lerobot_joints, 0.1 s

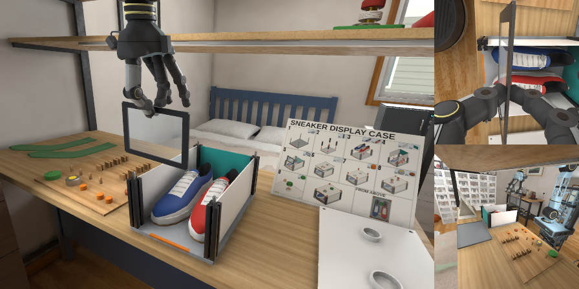R joints 7 -7 1 103 4 77 -20, 535 -33 334, 13 4 -99, 96 23 13, 0, tips 0 -10 175, 30 95 176, 0 9 177, -30 94 176. Torso joints 271. Base. Camera 240 -482 421, 73 61 -31, 65 -76 6
{"j1.pos": 7.1, "j2.pos": -7.3, "j3.pos": 1.0, "j4.pos": 103.0, "j5.pos": 3.5, "j6.pos": 77.3, "j7.pos": -20.2, "grip.pos": 0, "thumb_x.pos": 0.0, "thumb_y.pos": -10.2, "thumb_z.pos": 174.7, "index_x.pos": 30.3, "index_y.pos": 95.1, "index_z.pos": 175.8, "middle_x.pos": 0.0, "middle_y.pos": 8.9, "middle_z.pos": 177.3, "ring_x.pos": -30.3, "ring_y.pos": 94.3, "ring_z.pos": 176.3, "t1.pos": 270.9, "forward.pos": 0.0, "left.pos": 0.0, "turn_left.pos": 0.0}

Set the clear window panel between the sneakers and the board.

{"j1.pos": 9.3, "j2.pos": -7.4, "j3.pos": -2.9, "j4.pos": 104.1, "j5.pos": 3.4, "j6.pos": 76.7, "j7.pos": -27.6, "grip.pos": 0, "thumb_x.pos": 0.0, "thumb_y.pos": 15.9, "thumb_z.pos": 159.4, "index_x.pos": 30.3, "index_y.pos": 94.7, "index_z.pos": 175.9, "middle_x.pos": 0.0, "middle_y.pos": -31.7, "middle_z.pos": 149.8, "ring_x.pos": -30.3, "ring_y.pos": 94.2, "ring_z.pos": 176.3, "t1.pos": 270.9, "forward.pos": -0.1, "left.pos": 0.0, "turn_left.pos": 0.0}
